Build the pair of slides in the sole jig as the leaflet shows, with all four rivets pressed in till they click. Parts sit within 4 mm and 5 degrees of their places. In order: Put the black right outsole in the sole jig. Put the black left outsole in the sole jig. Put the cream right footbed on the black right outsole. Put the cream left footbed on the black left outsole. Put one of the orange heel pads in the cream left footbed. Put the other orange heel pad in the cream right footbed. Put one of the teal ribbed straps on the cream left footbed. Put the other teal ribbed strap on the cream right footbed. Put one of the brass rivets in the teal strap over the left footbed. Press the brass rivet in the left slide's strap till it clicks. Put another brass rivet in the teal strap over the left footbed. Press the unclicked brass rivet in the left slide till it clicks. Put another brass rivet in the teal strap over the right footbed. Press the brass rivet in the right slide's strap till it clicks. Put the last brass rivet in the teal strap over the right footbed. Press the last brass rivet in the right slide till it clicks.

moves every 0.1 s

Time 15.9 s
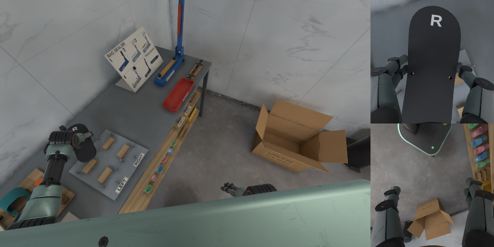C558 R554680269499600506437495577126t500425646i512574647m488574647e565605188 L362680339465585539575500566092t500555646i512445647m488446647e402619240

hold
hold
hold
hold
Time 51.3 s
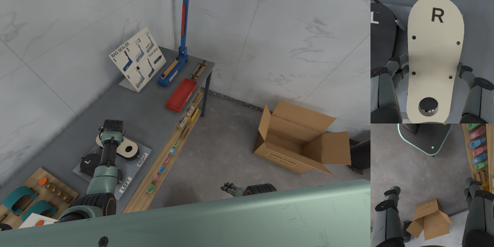C558 R554680269499600506437495577126t500425646i512574647m488574647e565605189 L404691342467593514539500592092t500557646i512447647m488448647e434625256

L500499499
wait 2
L499499499
L499499498
hold
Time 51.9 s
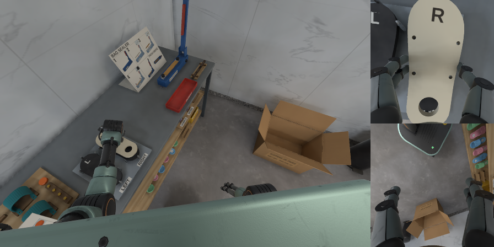C558 R554680269499600506437495577126t500425646i512574647m488574647e565605189 L404691342467593514539500592092t500557646i512447647m488448647e434625256

hold
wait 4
L500503499501500501500t500482500i500514500m500514500
L501508498502500501500t500484500i500513500m500512500
L501511497502500501500t500486500i500511500m500511500
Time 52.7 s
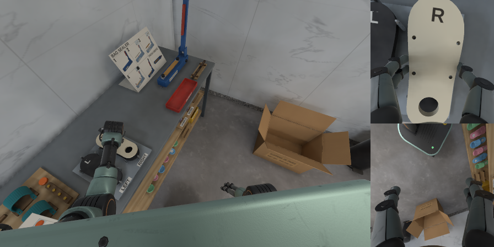C558 R554680269499600506437495577126t500425646i512574647m488574647e565605189 L403692342466593515539500592093t500557646i512447647m488447647e434625255

L500510498t500486500m500510500
L500510499t500487501i500510501
L500510500501500500500i500509501m500509501
L500507500t500488501
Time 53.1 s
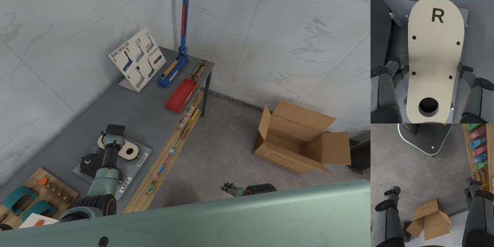C558 R554680269499600506437495577126t500425646i512574647m488574647e565605189 L404698341465592516539499592093t500557646i512446647m488447646e434625255

hold
L500499499i500509500m500509500
hold
hold
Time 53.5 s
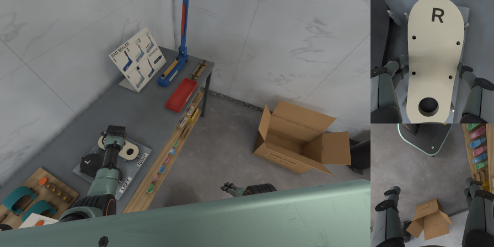C558 R554680269499600506437495577126t500425646i512574647m488574647e565605189 L404699341466592516539498592093t500557646i512447646m488447646e434625255

Lt500489501
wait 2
Lt500494500i500504500m500504500
Lt500499500i500499500m500499500
Lt500501500i500498500m500498500
Lt500503500i500497500m500497500
Lt500504500i500497500m500497500
Lt500505500i500495500m500494500
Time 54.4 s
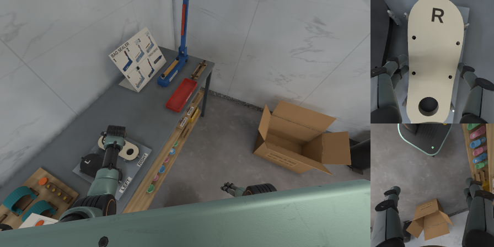C558 R554680269499600506437495577126t500425646i512574647m488574647e565605189 L404699341465592516539498592101t500561645i512443646m488443646e434625255

Lt500502500m500495500
Lm500497500
Lt500499500
Lt500499500
L500492500t500501500i500498500m500498500
L500479500
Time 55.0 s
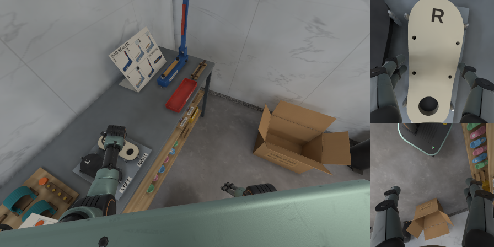C558 R554680269499600506437495577126t500425646i512574647m488574647e565605189 L404698341466592516539498592106t500562645i512439646m488439646e434625255

L492472493500500501500m500499500
L477472482500501502500
L465477473501502503500
L458481470501503503500
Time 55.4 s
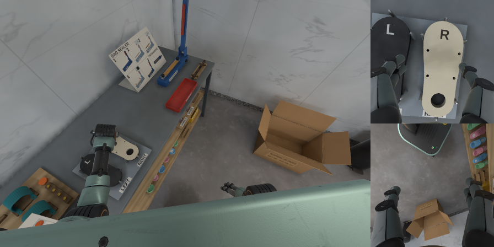C558 R554680269499600506437495577126t500425646i512574647m488574647e564605189 L397688337464592517540499592108t500564645i512438646m488438646e428627246

L456484468501503503500
L456486468501502503500
L456487469501502503500
L455488468501502503500
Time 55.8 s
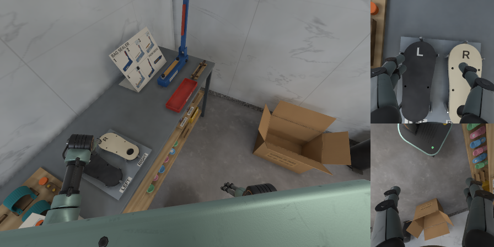C557 R554679270499600506437495577126t500425646i512574647m488574647e565605189 L377681322460589520544499590108t500564645i512438646m488438646e411624232

L454490467501502503500
L456492468501502502500
L454493467501502503500
L455494468501502503500
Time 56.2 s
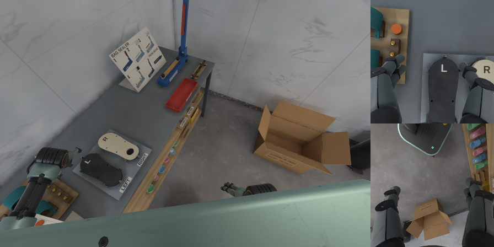C557 R554679270499600506437495577126t500425646i512574647m488574647e565605189 L360678310458588523546499589108t500564645i512438646m488438646e390611218

L456496468501502503500
L456499468501502502500
L459502471501502502500
L466504476
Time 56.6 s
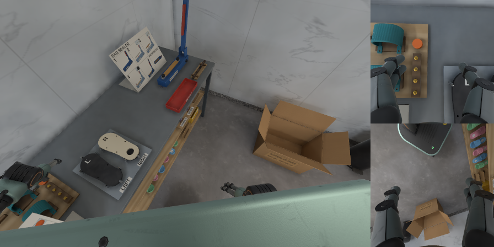C557 R554679270499600506437495577126t500425646i512574647m488574647e565605189 L339677296455586526549499587108t500564645i512438646m488438646e375592210

L478503484500501502500
L492501493
L499499498
hold
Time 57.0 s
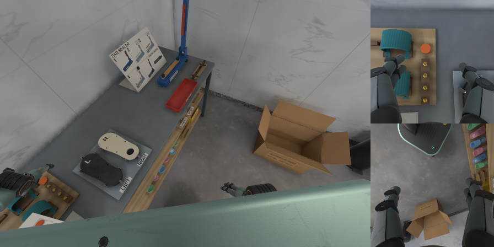C557 R554679270499600506437495577126t500425646i512574647m488574647e566605189 L333678292454585527550500587108t500564645i512438646m488438646e373588209

hold
hold
hold
L502499500
L503499501
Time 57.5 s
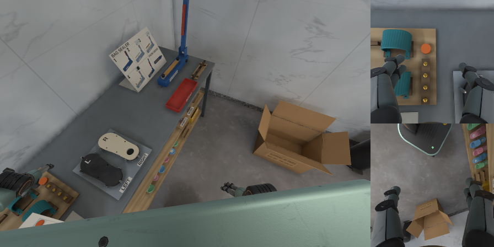C557 R554679270499600506437495577126t500425646i512574647m488574647e565605189 L333678292454585526550500587108t500564645i512438646m488438646e373588209

hold
hold
hold
B498501500
B494506501
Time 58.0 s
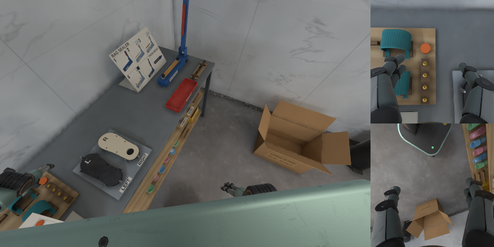C558 R554679269499600506437495577126t500425646i512574647m488574647e565605189 L333678292454585526550500587108t500564645i512438646m488438646e373589209

B487512503
B479519505
L498500496 B471525507
B465531509
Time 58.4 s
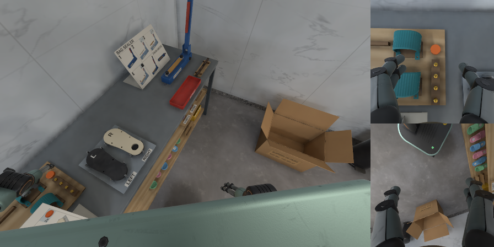C558 R554680269499600506437495577126t500425646i512574647m488574647e564604187 L333678291454585526550501587108t500564645i512438646m488438646e372588207

B460535510
B456539510
B451543511
B449545512
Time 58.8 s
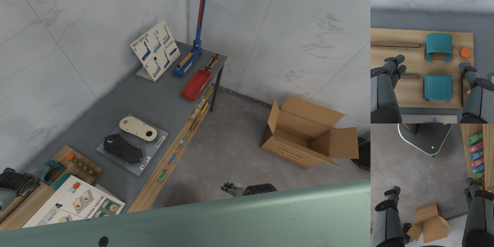C558 R554680269499600506437495577126t500425646i512574647m488574647e563605186 L333678292454585526550500587108t500564645i512438646m488438646e371589205

B446547513
B445548513
B446547513
B449545512
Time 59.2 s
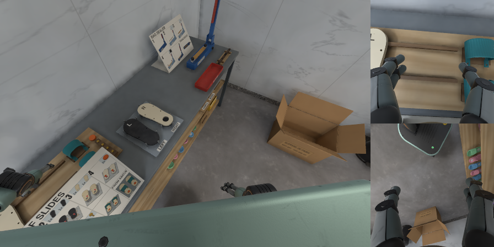C557 R555679270499600506437495577126t500425646i512574647m488574647e566605190 L333679292454585526550500587108t500564645i512438646m488438646e374589210

L502498501500500500500 B450544512
B454540511
B459536510
B466531508
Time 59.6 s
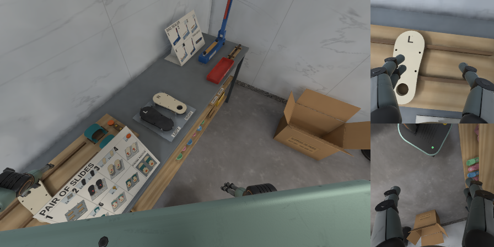C557 R555679270499600506437495577126t500425646i512574647m488574647e566605190 L333678292454585527550500587108t500564645i512438646m488438646e374588210

B470526507
B477520505
B484514504
B492508502
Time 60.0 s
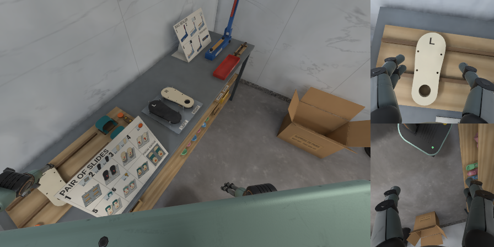C557 R555679270499600507437495577126t500425646i512574647m488574647e567605191 L334678292454585527550500587108t500564645i512438646m488438646e374588211

hold
hold
hold
hold
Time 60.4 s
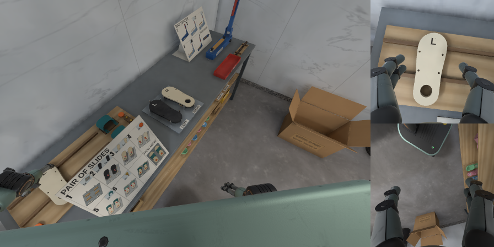C558 R554680269499600506437495577126t500425646i512574647m488574647e565605189 L333678292454585526550500587108t500564645i512438646m488438646e373588209

hold
hold
hold
hold
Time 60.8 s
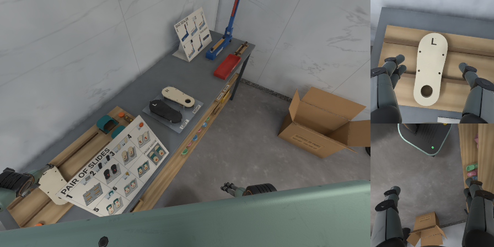C557 R554679270499600506437495577126t500425646i512574647m488574647e565605189 L333678292454585526550500587108t500564645i512438646m488438646e373588210

hold
L500513499
L499527497
L500529496
